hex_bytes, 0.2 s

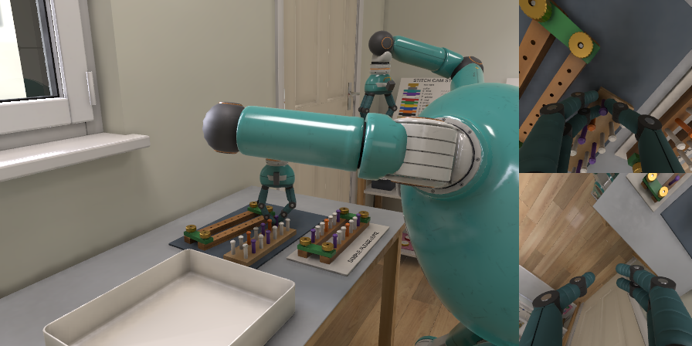R 363 193 1261, 1 100 0, -97 1 -23, 29, tips 0 -24 145, 12 23 147, -12 23 147. L 39 401 1006, -1 100 -1, 100 0 -10, 4, tips 0 7 145, 12 -18 147, -12 -10 146. Base. Camera 445, -1 27 96, 100 2 0

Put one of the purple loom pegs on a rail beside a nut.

800800800800800800C3F800800800800800800800800800800800800800800800FFF8007F37EE800800800800800800800800800
